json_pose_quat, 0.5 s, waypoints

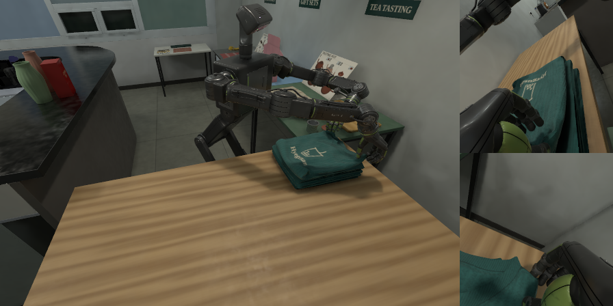R 648 55 916, -9 -8 -99, 71 69 -12, 23, tips 15 27 125, 22 64 127, 3 66 126, -13 70 124, -29 69 111. L 453 177 920, -4 -30 -95, 13 94 -30, 24, tips 15 -28 125, 21 -66 126, 4 -68 126, -14 -70 123, -29 -69 110. Base. Camera 718 -814 1488, -55 55 -63, 72 70 -3
{"right": {"position": [0.648, 0.055, 0.916], "rotation": [0.024, -0.387, -0.920, 0.056], "gripper": 0.023, "thumb": [0.015, 0.027, 0.125], "index": [0.022, 0.064, 0.127], "middle": [0.003, 0.066, 0.126], "ring": [-0.013, 0.070, 0.124], "little": [-0.029, 0.069, 0.111]}, "left": {"position": [0.453, 0.177, 0.920], "rotation": [0.007, -0.068, -0.986, 0.152], "gripper": 0.024, "thumb": [0.015, -0.028, 0.125], "index": [0.021, -0.066, 0.126], "middle": [0.004, -0.068, 0.126], "ring": [-0.014, -0.070, 0.123], "little": [-0.029, -0.069, 0.110]}, "base": [0.000, 0.000, 0.000]}

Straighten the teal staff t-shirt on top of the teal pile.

{"right": {"position": [0.653, 0.061, 0.918], "rotation": [0.019, -0.387, -0.921, 0.041], "gripper": 0.040, "thumb": [0.015, 0.018, 0.125], "index": [0.021, 0.075, 0.125], "middle": [0.004, 0.075, 0.125], "ring": [-0.012, 0.075, 0.122], "little": [-0.027, 0.076, 0.110]}, "left": {"position": [0.454, 0.184, 0.922], "rotation": [0.008, -0.069, -0.986, 0.153], "gripper": 0.042, "thumb": [0.015, -0.019, 0.125], "index": [0.021, -0.074, 0.125], "middle": [0.004, -0.074, 0.126], "ring": [-0.013, -0.075, 0.122], "little": [-0.027, -0.077, 0.109]}, "base": [0.000, 0.000, 0.001]}
